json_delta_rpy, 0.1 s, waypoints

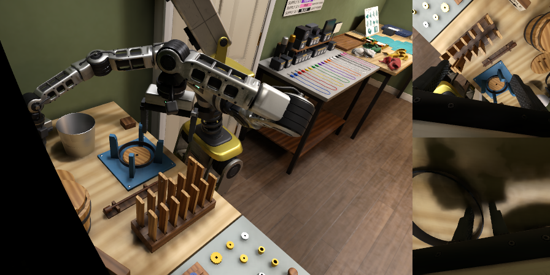R 600 -315 17, 10 5 -99, -89 -43 -11, 28. L 360 220 392, 0 0 -100, 71 -71 0, 110. Base. Camera 702 708 864, -55 -56 -62, -78 61 14

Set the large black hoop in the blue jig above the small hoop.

{"right": {"position": {"x": -0.5, "y": -0.2, "z": -0.4}, "rotation": {"roll": -0.1, "pitch": 0.0, "yaw": 0.0}, "grip": 0.00}, "left": {"position": {"x": -0.5, "y": 0.0, "z": 0.0}, "rotation": {"roll": 0.1, "pitch": 0.1, "yaw": -0.4}}, "base": {"forward": -0.1, "left": 0.0, "turn_left": 0.0}}
